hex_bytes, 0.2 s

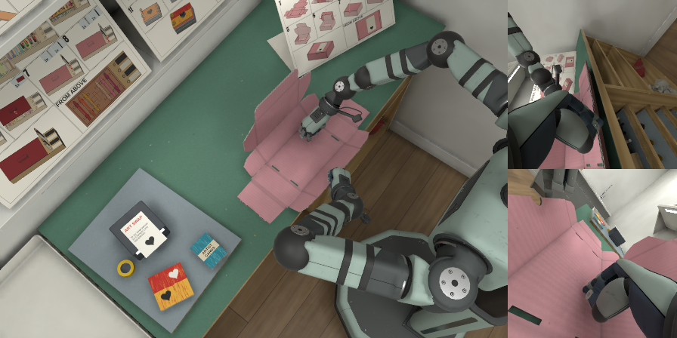R 120 1306 672, -16 98 -10, -79 -19 -59, 0, tips 17 37 67, 14 41 105, 5 36 63, -8 33 56. L 176 1279 505, -36 91 22, -33 9 -94, 0, tips 18 -37 68, 15 -36 103, 5 -36 62, -8 -34 55. Base. Camera 2119, -4 92 40, 100 4 0

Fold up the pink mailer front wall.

8008017FC800800800FFF8008008008008008008008008008008008007167B07D17FA87F80CFFF800800800800800800800800800800800800800800800
